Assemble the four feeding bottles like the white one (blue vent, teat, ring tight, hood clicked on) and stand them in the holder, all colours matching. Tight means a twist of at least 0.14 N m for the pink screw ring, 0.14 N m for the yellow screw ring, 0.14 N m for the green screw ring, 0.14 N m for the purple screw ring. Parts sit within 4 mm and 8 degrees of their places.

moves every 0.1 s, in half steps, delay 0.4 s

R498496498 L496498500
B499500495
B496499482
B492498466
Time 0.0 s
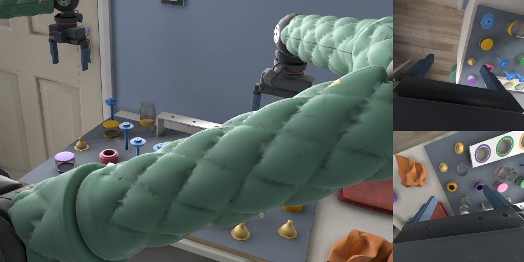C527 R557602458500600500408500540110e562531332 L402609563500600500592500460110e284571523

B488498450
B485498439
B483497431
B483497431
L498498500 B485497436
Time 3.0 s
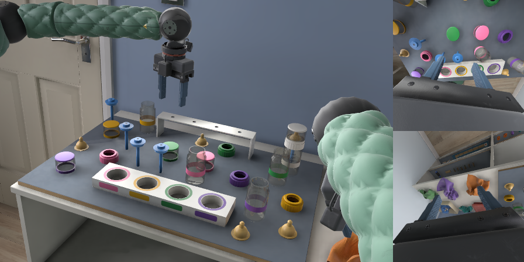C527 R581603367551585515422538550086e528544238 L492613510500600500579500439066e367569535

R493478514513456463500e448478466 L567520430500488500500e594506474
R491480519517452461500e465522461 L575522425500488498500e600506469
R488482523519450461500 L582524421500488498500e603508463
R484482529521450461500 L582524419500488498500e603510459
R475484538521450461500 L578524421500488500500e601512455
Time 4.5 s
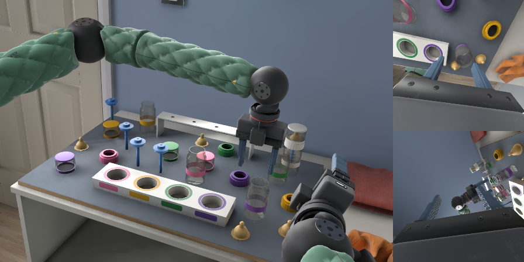C527 R565596396533510594468595502086e527585220 L547631458500600501593501463066e430571509

R422506587505482452500
R415510574502480446500
R405516566500476442500 L498496500
R402526557500474438500
R398538553500472436500
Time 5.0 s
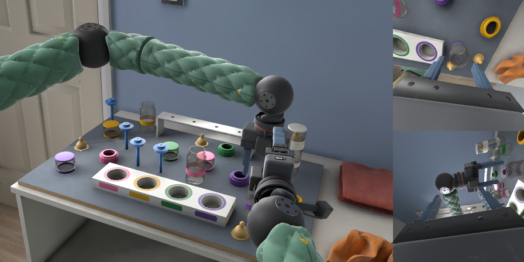C527 R546597424514495599506600505086e547614243 L550636455500600500593500465066e434573507

R400548547500472440500
R403556541500474444500
R405564538500476446500
R409570534502476448500
R416582532502476448500
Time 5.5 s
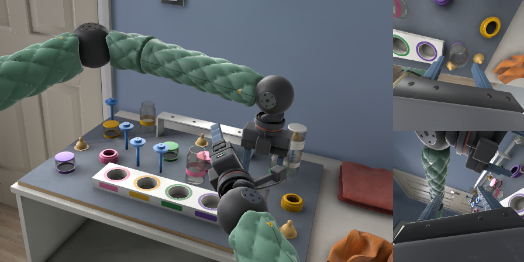C527 R524604439490492599551585512086e557622263 L550636455500600500594500465066e434573506

R426588527501478450500
R428592523502478448500
R432592519501478450500
R441584516501480454500
R449574510501484458500
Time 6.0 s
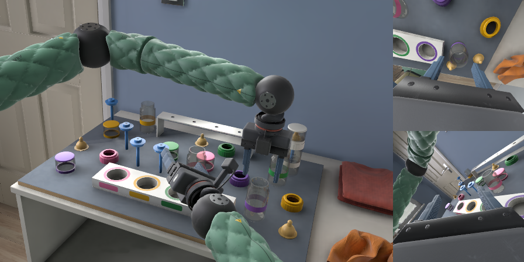C527 R499624449465502594583548529086e564620280 L550636455500600500593500465066e434573506

R458560505501486464500
R470544504500490474500
R480528503501494482500
R488518501501496490500
hold
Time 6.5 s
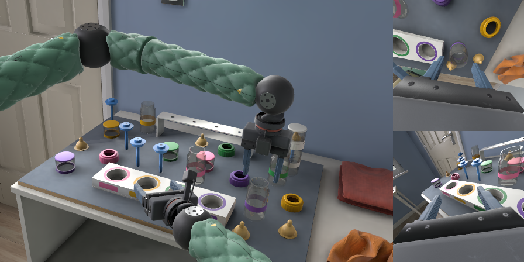C527 R483647453454517587589510545086e569614297 L550636455500600500593500465066e434573506

hold
R496496500
hold
hold
hold
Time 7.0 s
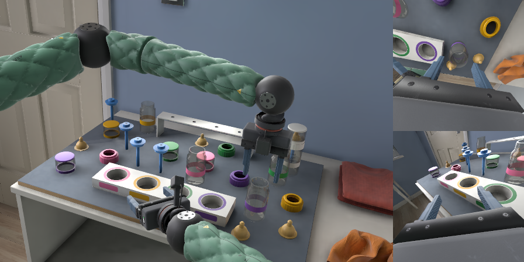C527 R480653454452521585587500549086e570610303 L550636455500600500593500465066e434573506

R496496500 L496494500
R496494500 L494494500
hold
R496496500
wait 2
L496506500
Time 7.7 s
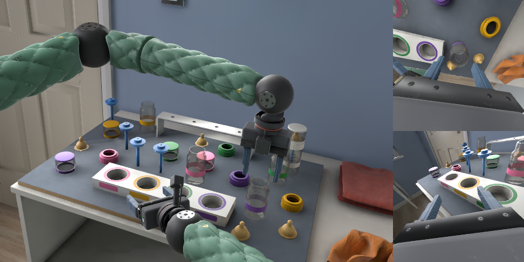C527 R480653454452522585587500549086e570610304 L550635455500600500593500465066e434573506

L496520500
L496530502
L496530502
L496522500
L498512498
hold
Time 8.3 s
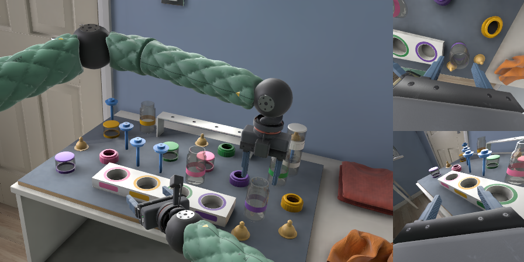C527 R480652454452522585587501549086e570609304 L550638455500600500593500465066e434574507

hold
L496496500500500500476
hold
hold
hold
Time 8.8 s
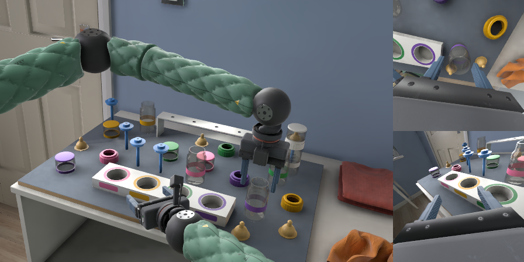C527 R480652454452521585587501549086e570609304 L550643455500600500593500465066e434577507

hold
hold
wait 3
L498498500500500498496
hold
hold
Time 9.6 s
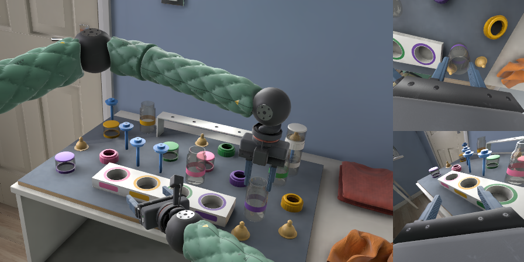C527 R480652454452522585587501549086e570609304 L549643455500600500593500465045e434577507

L498498500500500500500
hold
L496484500
L496464500
L484436501
L466414498
L440406496
L418416496e448458526
